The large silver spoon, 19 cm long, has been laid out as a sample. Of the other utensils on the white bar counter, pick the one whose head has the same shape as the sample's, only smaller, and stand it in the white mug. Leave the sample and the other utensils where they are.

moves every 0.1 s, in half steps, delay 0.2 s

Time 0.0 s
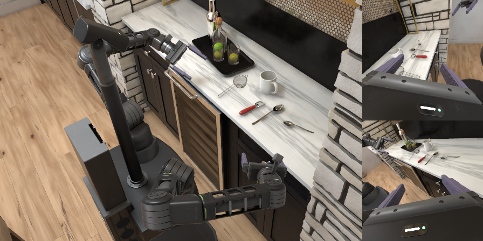C544 R544767470500547589599515492110e461725394 L493766607576538448436539434110e374728592

hold
L511494497
L530488493499498501497
L559480486497490506500
L586472478499480510495
L600470475500468511500
L602472474500458511494
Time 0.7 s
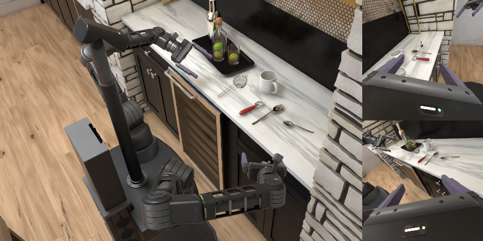C544 R544767470501547588599515492110e461725394 L505762604579540453439535429102e381723591

L597478475499450513500
R499498499 L590486477499446513493
L583492476500448511500
L576498477499450510494
L565502477497458508500
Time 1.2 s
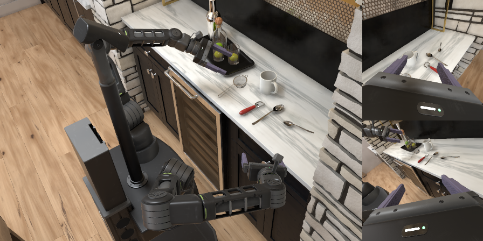C544 R544767470500547589599515492110e461725394 L531757598586550490472529408089e396703575

L554502480497470506500
L549502479496476504491
L556506471493478504500
L563510464492484503491
L566516459487498501500
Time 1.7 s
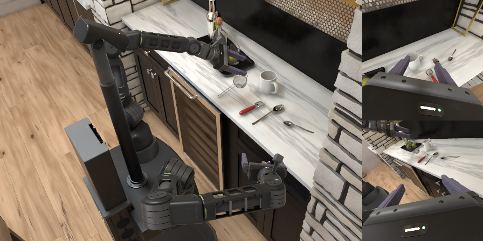C544 R544767470501547589599515492110e461725394 L546758592582556512497525403074e409697566

L563520456484510501493
L555524459484520501500
L549524456486530500494
L548528452484540499500
L551532446483546497496e564542555
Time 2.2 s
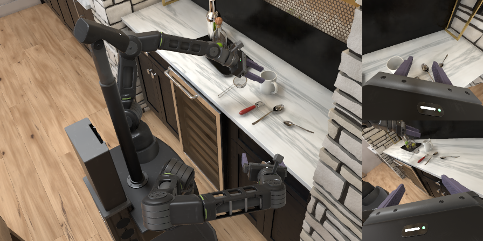C544 R544767470501546589599515492110e461725394 L565764578580559496486512402052e431699566

L551538443484550496500
L551546440486548494500
L552560442490532496500
L551574443494518497500
L546584447
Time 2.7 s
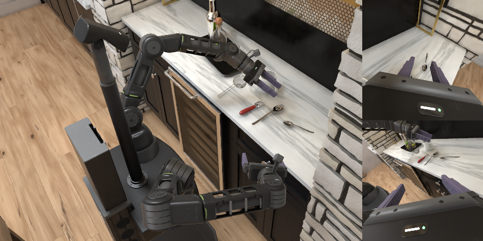C544 R544767470501547589599515492110e461725394 L579776564572556459451501413048e447710578

L539590457
L530584467
L520572480
L510550490
L503530497
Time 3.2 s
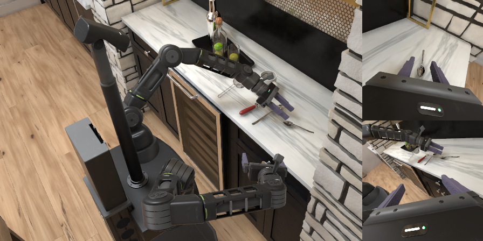C544 R544767470500547589599515492110e461725394 L591801551570555455446499416048e466728580

hold
L497502500
hold
hold
hold
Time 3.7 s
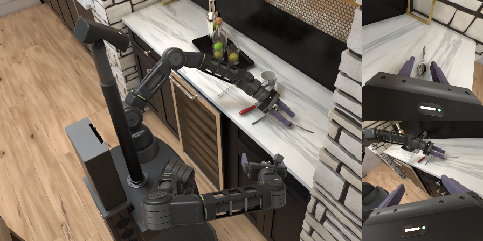C544 R544767470500546589599515492110e461725394 L591805550571554455446500416048e467731581

hold
L496496501
hold
L496496501
hold
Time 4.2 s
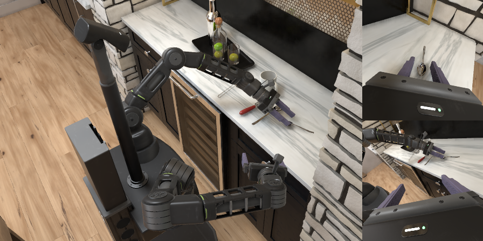C544 R544767470500546589599515492110e461725394 L591805550571554455446500416048e467730581

hold
L500506500
L501514499500502500500
L499520499
L497522500
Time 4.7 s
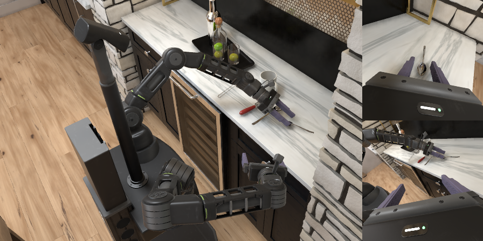C544 R544767470500546589599515492110e461725394 L591806550571555455446500416048e467731581

L497516500
L497508500
hold
hold
L499502499500500500496
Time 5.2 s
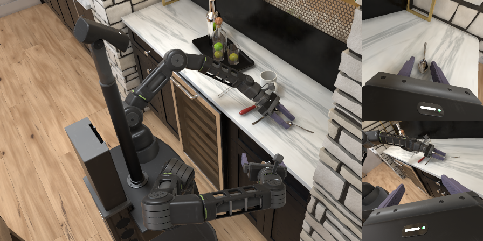C544 R544767470500546589599515492110e461725394 L592810550570554454446500416048e469734583

hold
hold
hold
hold
L497502500500500500496
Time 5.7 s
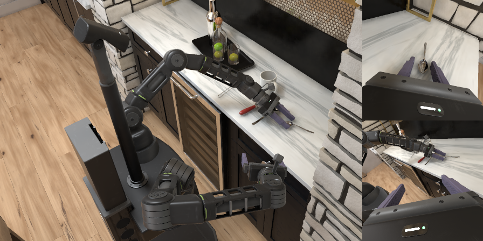C544 R544767470500546589599515492110e461725394 L592810550571554454446500416045e469734583

hold
L497502500500500500496
hold
L499502499501500501496
hold
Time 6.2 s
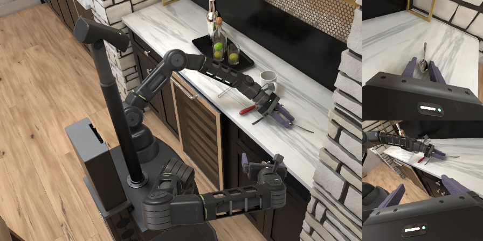C544 R544767470500546589599515492110e461725394 L592810550571554454446500416037e468734583

L497502500500500500496
hold
L497502500500500500496
hold
hold
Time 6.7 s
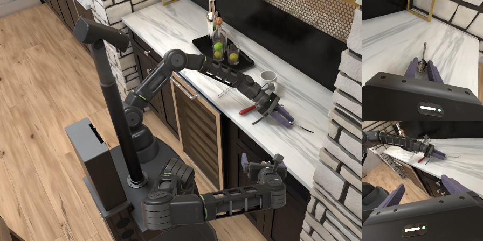C544 R544767470500546589599515492110e461725394 L592810550571554454446500416028e468734583

hold
L497502500500500500496
hold
hold
L499490501501500501500
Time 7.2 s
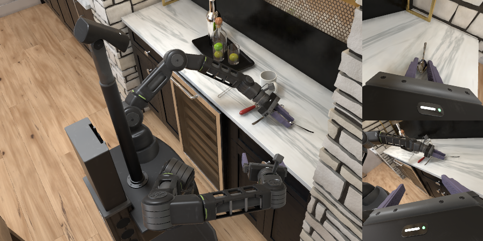C544 R544767470500546589599515492110e461725394 L592810550571554454446500416028e468734583

L499474501506502500500
L497448506516506493500
L493428513528508486500
L490420521544514481500
L490420530558518478500
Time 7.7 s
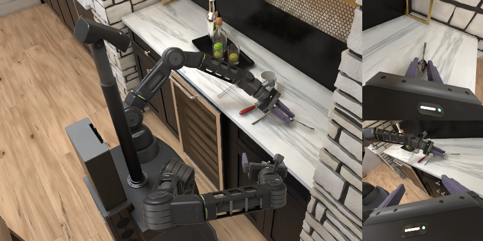C544 R544767470500546589599515492110e461725394 L591801552572556458443513419028e465727580

L487424538564522481500
L485428544564522484500
L482432550565524486500
L479438555566524490500
L478444560565524494500
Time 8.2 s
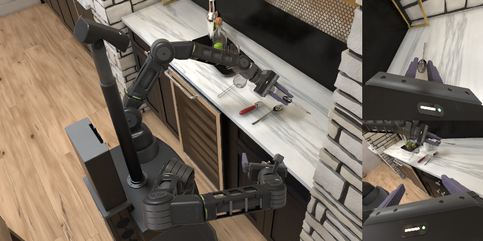C544 R544767470500546589599515492110e461725394 L589782561575561476436559450028e458714573

L475446562564526498500
L473452567564528501500
L473456569562528503500
L472462571561530507500
L471466572561530512500
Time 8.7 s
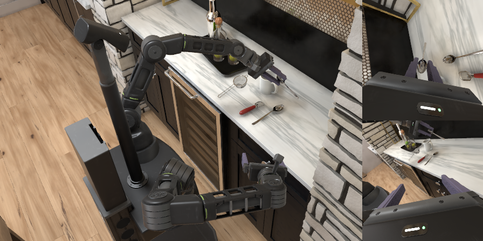C544 R544767470500546589599515492110e461725394 L582767580574567499434573517028e449706566

L471472572559532514500
L469476571559534517500
L469482571557534520500
L471486567554534522500
L475492557547532524500
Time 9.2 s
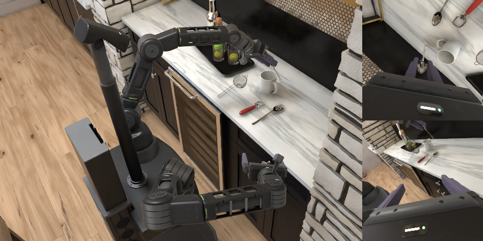C544 R544767470500546589599515492110e461725394 L575760598567573515439542568028e447705567

L479496547538528521500
L485498533527520515500
L490498518517512508500
L494498509
hold
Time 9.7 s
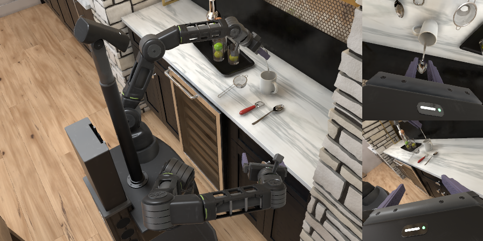C544 R544767470500546589599515492110e461725394 L570758611558577527457501590028e449706569

L496498501500500500500
hold
L497500500
L497514500
L496530499
